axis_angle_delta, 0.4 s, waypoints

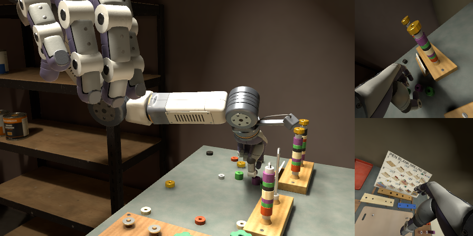R 633 53 355, 0 0 -100, 100 0 0, 96, tips 15 -12 123, 21 106 124, 4 106 125, -13 107 122, -28 104 102. L 430 627 29, 0 0 -100, 36 -93 0, 18, tips 17 -24 106, 17 -70 108, 7 -44 74, -10 -41 66, -22 -39 59. Camera 870 -72 387, -70 67 -25, 69 72 0

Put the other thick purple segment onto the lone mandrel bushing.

right position: 0.0 0.0 0.0
left position: 0.0 0.0 -2.7; rotation: 0.22 0.08 -0.97 0.1; gripper: 1.8; thumb: 0.0 0.1 0.0; index: 0.0 -0.1 0.0; middle: 0.0 0.0 0.0; ring: 0.0 0.0 0.0; little: 0.0 0.0 0.0
